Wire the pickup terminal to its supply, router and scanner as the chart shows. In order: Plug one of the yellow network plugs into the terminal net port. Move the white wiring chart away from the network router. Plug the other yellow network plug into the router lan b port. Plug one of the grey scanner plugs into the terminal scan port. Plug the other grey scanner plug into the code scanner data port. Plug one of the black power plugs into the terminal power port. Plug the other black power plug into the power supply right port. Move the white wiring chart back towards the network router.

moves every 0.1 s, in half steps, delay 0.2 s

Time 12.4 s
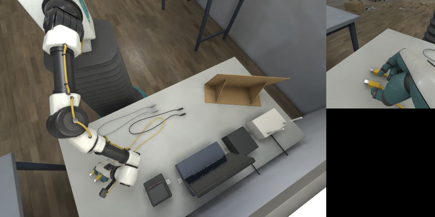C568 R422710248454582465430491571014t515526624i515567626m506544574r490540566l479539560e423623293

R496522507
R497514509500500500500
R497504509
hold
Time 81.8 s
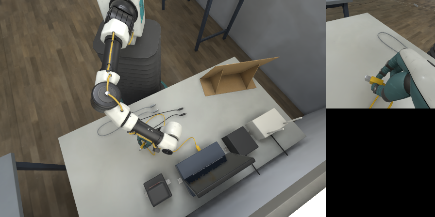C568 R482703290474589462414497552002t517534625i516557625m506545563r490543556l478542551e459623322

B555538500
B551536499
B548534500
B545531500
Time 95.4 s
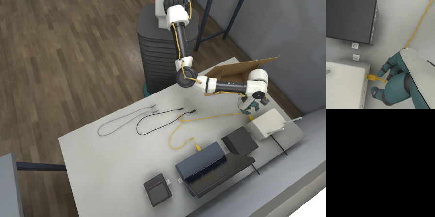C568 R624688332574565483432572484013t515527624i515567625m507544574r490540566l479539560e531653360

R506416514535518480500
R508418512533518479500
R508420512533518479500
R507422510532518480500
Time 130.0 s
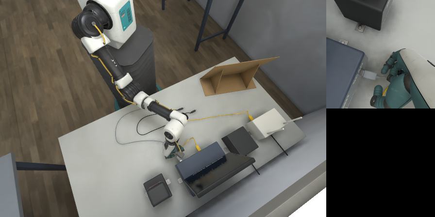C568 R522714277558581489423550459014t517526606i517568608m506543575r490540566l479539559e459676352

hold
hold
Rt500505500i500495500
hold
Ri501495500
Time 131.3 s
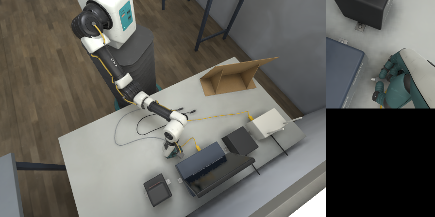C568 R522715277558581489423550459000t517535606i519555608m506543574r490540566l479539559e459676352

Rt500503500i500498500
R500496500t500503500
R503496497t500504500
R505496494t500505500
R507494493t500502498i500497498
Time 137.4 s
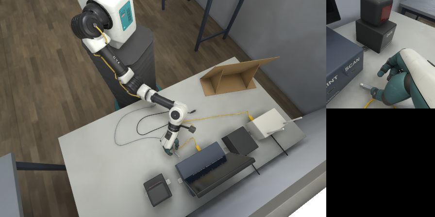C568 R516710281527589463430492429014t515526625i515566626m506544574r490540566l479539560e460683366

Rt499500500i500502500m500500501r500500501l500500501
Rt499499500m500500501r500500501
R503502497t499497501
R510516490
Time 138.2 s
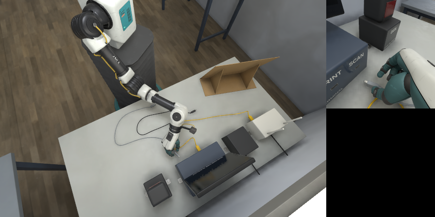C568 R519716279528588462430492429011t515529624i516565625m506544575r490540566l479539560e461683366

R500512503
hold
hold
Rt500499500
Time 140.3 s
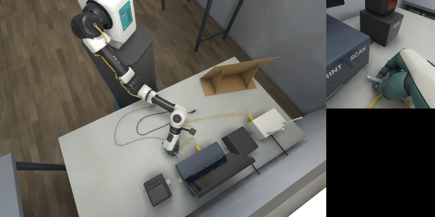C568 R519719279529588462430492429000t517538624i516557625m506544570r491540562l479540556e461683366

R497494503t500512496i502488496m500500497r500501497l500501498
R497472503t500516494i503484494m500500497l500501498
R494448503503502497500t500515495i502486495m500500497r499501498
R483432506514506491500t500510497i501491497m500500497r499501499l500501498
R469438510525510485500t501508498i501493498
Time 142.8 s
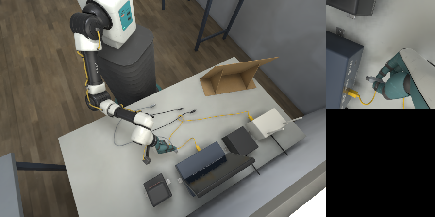C568 R515705283596529504472594481000t516538624i516557625m507545562r490543556l478542551e415678340

R499518507509508484500t502512496i502488496
R499514507508506488500t502507498i501493498
hold
Ri501492497m500500501
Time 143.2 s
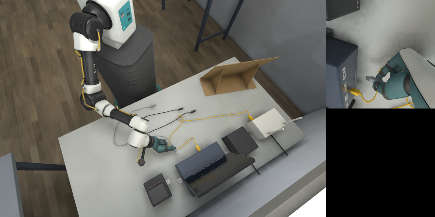C568 R515709284599516501484598490000t516539624i516557625m507545562r490543556l478542551e412678341

Rl500500501
hold
hold
R505504491503500491500
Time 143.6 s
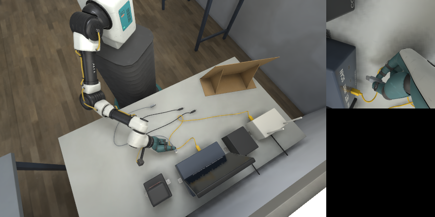C568 R515710284599514500486599493000t517538625i516557625m507545563r490543556l478542551e411678342

R511512483505502486500
R516514474507502484500
R517510472505502488500
R516502474
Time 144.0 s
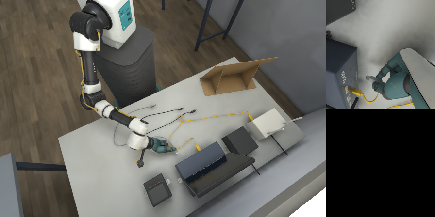C568 R517711281600508499492600495000t517538625i516557625m507545563r490543556l478542551e413678341

R512500481
R507496490500500500500
hold
hold
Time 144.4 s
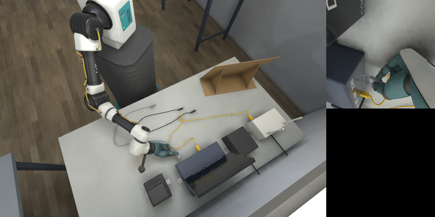C568 R519712277600504499496600497000t517538625i516557625m507545563r490543556l478542551e418678340

hold
R501496496497500497500
R504496487497502494500
R507496484
R508496488
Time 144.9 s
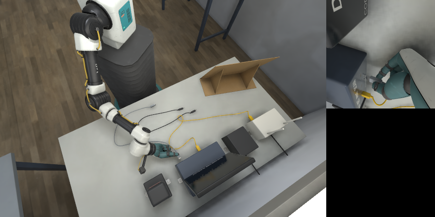C568 R520712276600503499496600497000t517538625i516557625m507545563r490543556l478542551e419677340

R507496493
R504496496
R501496496
R503496497i501491497
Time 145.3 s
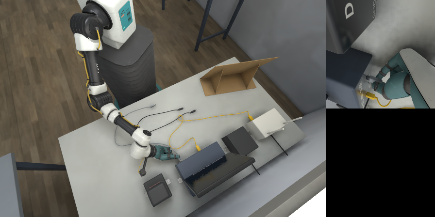C568 R521712273600501498499600496000t517538624i516557625m507545563r490543556l478542551e422677339

Rt502510497i502489497
Rt502512496i502488496
Rt502513496i502486495l500500499
Rt503515495i503484494m500500499
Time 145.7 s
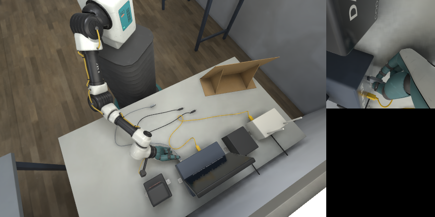C568 R521713273600502498498600496000t516538624i516557626m507545563r490543556l478542551e422677339

Rt503516494i503483493
R503494497t504524489i505475488l501500500
R504492496t505529486i506471485
R508492494
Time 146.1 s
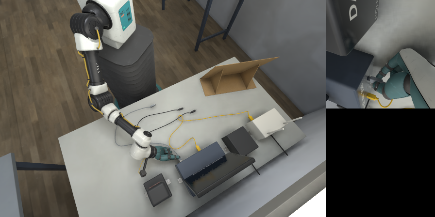C568 R521713272600502498498600496000t516539624i516557625m507545563r490543556l478542551e423677339

R510492493i506470484
R511492491
R510490490
R510490490
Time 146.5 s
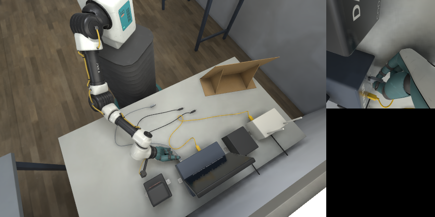C568 R522713272600502498498600497000t515540624i516557625m507545562r490543556l478542551e424676338

hold
hold
hold
R511488491t508535481i508464478
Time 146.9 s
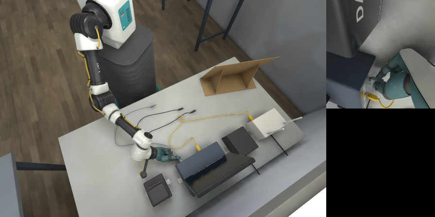C568 R522713271600502499498600497000t514540624i516557625m507545562r490543556l478542551e425676338

R512488490t509537479i509462476
R514488488
R514488488
hold
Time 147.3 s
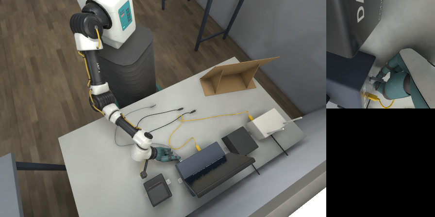C568 R522712271600502499498600497000t515540624i516557625m507545562r490543556l478542551e426676338

Rt506538478
hold
hold
R506490500
R503490506
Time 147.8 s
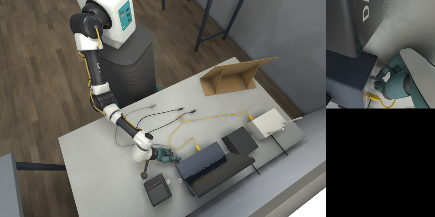C568 R523712271600502499498600497000t514540624i516557625m507545562r490543556l478542551e426676338

R502490510
R502490510
R500490508
hold
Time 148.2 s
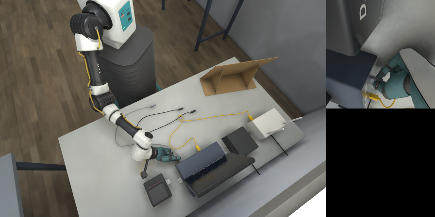C568 R522712271600502498498600497000t516541624i516558625m507545562r490543556l478542551e424676338

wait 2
R502492504t501520491i504479491
R502490504t499500500i500499500
R502488504499500501500t500498500i500502500
R502488504496500507500t500496500i500503500
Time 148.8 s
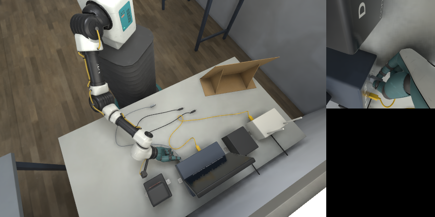C568 R522712271600502498498600496000t517541624i516558625m507545562r490543556l478542551e424676338

R500488503492500514500t500489500i500506499m500500502r500499502l500499501
R496488499488500519500t499490501i499505499m500497504r500498504l501497503
R490486496485500525500i499505499m500499505r500499503l500498505
R481484494484500529500i500501500m500499507r500499506
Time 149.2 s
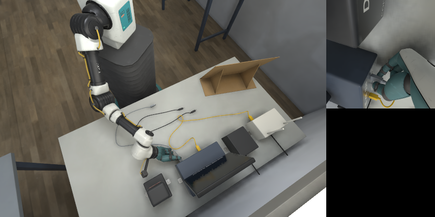C568 R523711271600508498492599493007t516533624i515565626m507545564r490542557l478541551e425677339

R479476494481500535500i500498500l500500502
R477472495480500536500m499500505r500499505l501500502
R485468502483500533500r500500502
R490470507485500527500m500500502r500500502l500500502
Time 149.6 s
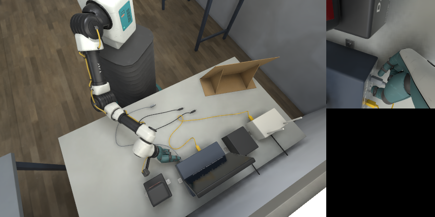C568 R519709270596527496473595482011t515529625i515567625m507543571r490541563l478539556e427677339

R495466512484500529500i500499500m500500502l500500502
R496462516483500533500
R496458519480500536500l500500502
R495456520479500538500
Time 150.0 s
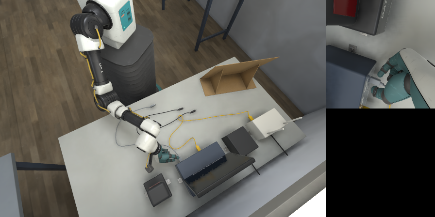C568 R517704270589545492455585473011t515529625i515565625m506543574r490540566l479539558e433678341

R494460524477496536500
R495466531477490533500
R493478546477480522500
R491490557476470514500
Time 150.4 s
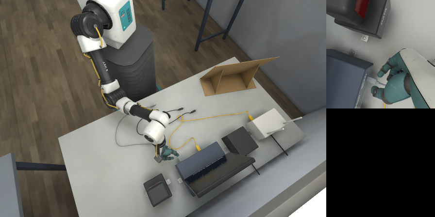C568 R515697274576563486437567461011t515529625i515565625m506543574r490540566l478539560e442679346

R487498564478464506500
R487500567477462504500
R487500567477462504500
R487500567477462504500
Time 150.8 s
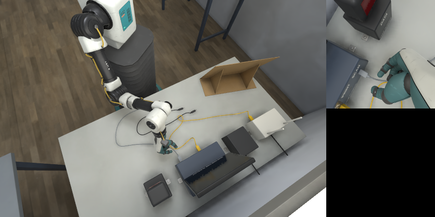C568 R514696283573568489439555443011t515529625i515565625m506543574r490540566l478539560e439684351

R485498568477462504500
R484498567479462502500
R481500567479460502500
R481502567479460502500
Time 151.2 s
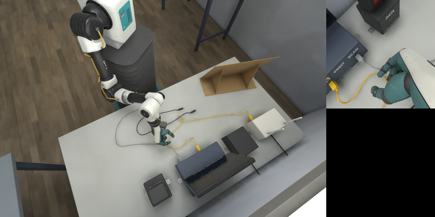C568 R511697295573569497455544422011t515529625i515565625m506543574r490540566l478539560e430690360

R478502567477462504500
R478502567477464504500
R476504567477462504500
R474508569479462502500
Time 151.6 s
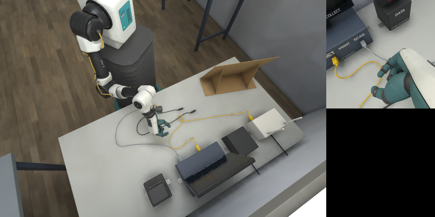C568 R507697309570571506478529407011t515529625i515565625m506543574r490540566l478539560e417694371

R470510568479462502500
R467512571479462502500
R463514569477462504500
R459518571477462504500
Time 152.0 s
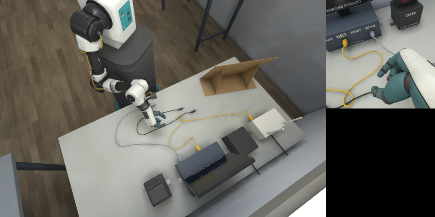C568 R501699322567573513502515401011t515529625i515565625m506543574r490540566l478539560e405695381

R453522571479462502500
R447528571480462504500
R443530567482464505500
R444532560482468505500
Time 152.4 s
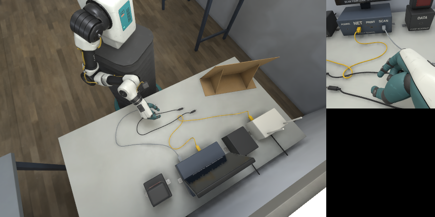C568 R492704335561577518526501404011t515529625i515565625m506543574r490540566l478539560e388690391

R452528551486474503500
R463524540490482505500
R481512523494490503500
R495504509499496501500
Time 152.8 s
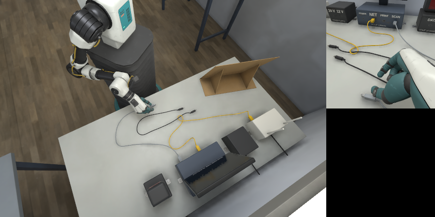C568 R482710346555581520545492411011t515529625i515565625m506543574r490540566l478539560e374682398

hold
hold
hold
hold
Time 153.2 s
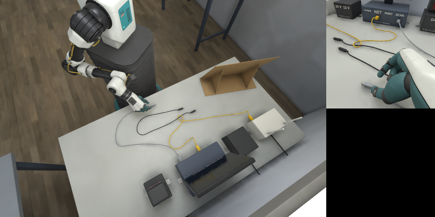C568 R480711348554582521547491412011t515529625i515565625m506543574r490540566l478539560e372681398

hold
R504500501
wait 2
R504498501
hold
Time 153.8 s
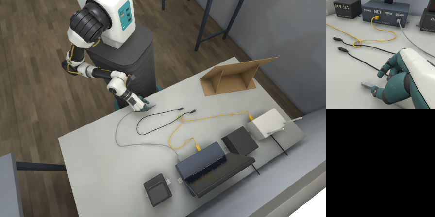C568 R480711348554582521547492412011t515529625i515565625m506543574r490540566l478539560e372681398

hold
R513512507
R523526510
R524534512
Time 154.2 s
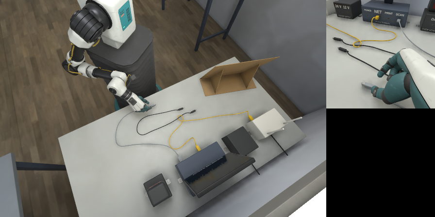C568 R480711348554582521547491412011t515529625i515565625m506543574r490540566l478539560e374682400

R516532509
R507526504
R501518501
R500510500
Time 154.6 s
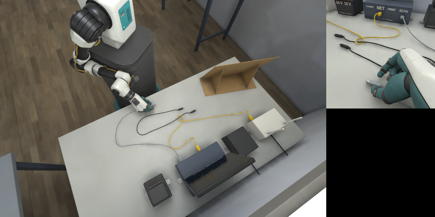C568 R484717349554582521547491412011t515529625i515565625m506543574r490540566l478539560e380685407

R501504501
R504502501499500501500t498499499
R504502501t497505499i500496500
Rt498505500
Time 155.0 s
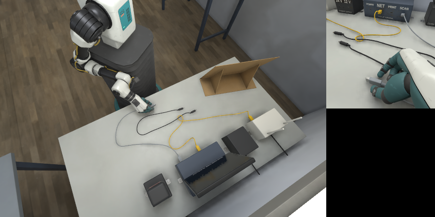C568 R483719349554581521547491412010t517529625i515565625m506543574r490540566l478539560e380685407

Rt498504500i500495500
Rt498503500i500495500
Rt498504500i501495500
Ri501495500
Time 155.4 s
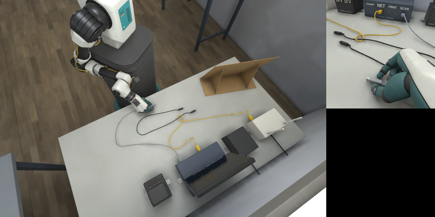C568 R484719349554582521547491412005t517533624i515561625m506543574r490540566l478539560e380685407

Rt498505500i501495500
Rt498503500i500498500
Rt498505498i500496498m500500499l501500499
Rt498509497i501492497m500500497r500500497l501500497
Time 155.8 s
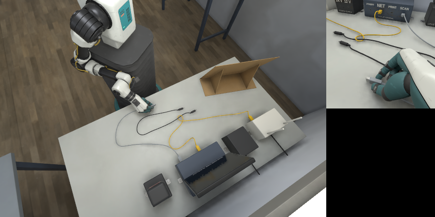C568 R484719349554582521547491412000t517535625i516556626m506543574r490540566l478539560e380685407

Rt499511496i502490496
Rm500500497r500500497l501500497
Rm500500497r500500497l501500497
Rm500500497r500500497
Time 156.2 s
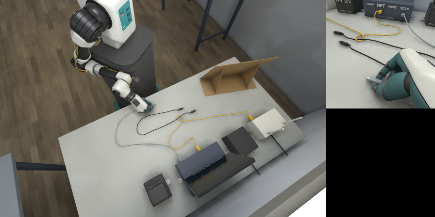C568 R484719349554582521547491412000t517536624i516555625m506543572r490540563l479539557e380685407

Rm500500497r500500497l500500498
Rm500500497r500500497l500500498
R503486500t499515495i502486495m500500497
R504462498t499517494i502484494m500500497r499501498l500501498
